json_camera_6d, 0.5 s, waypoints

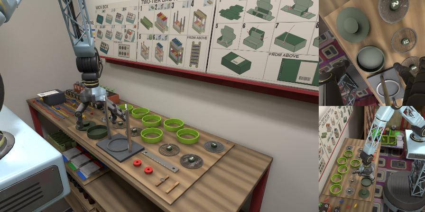R -288 75 940, 2 92 38, 96 -13 27, 125, tips 0 -76 176, 30 125 157, 0 73 178, -30 124 157. Base. Camera 1275, -2 -93 -38
{"arm": {"position": [-0.288, 0.075, 0.940], "rotation": [-0.293, -0.361, 0.885, 0.956, -0.126, 0.265], "gripper": 0.125, "thumb": [0.000, -0.076, 0.176], "index": [0.030, 0.125, 0.157], "middle": [0.000, 0.073, 0.178], "ring": [-0.030, 0.124, 0.157]}, "base": [0.000, 0.000, 0.000]}

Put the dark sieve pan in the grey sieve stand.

{"arm": {"position": [-0.289, 0.108, 0.951], "rotation": [-0.294, -0.360, 0.885, 0.956, -0.126, 0.266], "gripper": 0.097, "thumb": [0.000, -0.062, 0.176], "index": [0.030, 0.125, 0.157], "middle": [0.000, 0.059, 0.178], "ring": [-0.030, 0.124, 0.157]}, "base": [0.000, 0.000, 0.000]}
